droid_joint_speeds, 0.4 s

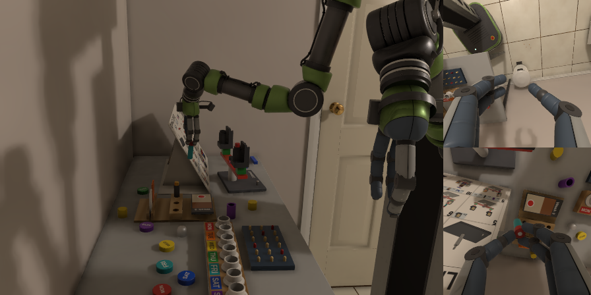R joints 39 7 97 -31 -80 -127, 407 -558 220, 0 1 -100, 6 100 1, 4, tips 0 -10 144, 12 16 147, -12 7 145. L joints 7 0 132 -29 -101 -145, 438 317 366, 0 0 -100, 57 82 0, 36, tips 0 27 146, 12 -26 147, -12 -26 147. Torso joints 803. Base. Camera 862 673 578, -41 -87 -28, -91 42 2

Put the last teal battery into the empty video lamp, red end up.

[0.57, 0.14, 0.13, 0.14, -0.17, -0.32, 1.00, 0.000, 0.000, 0.000, 0.000, 0.000, 0.000, 0.000, 0.000, 0.000, 0.00, 0.00, 0.00, 0.00, 0.00, 0.00, 0.71, 0.000, 0.000, 0.000, 0.000, 0.000, 0.000, 0.000, 0.000, 0.000, 0.000, 0.000, 0.000, 0.000]
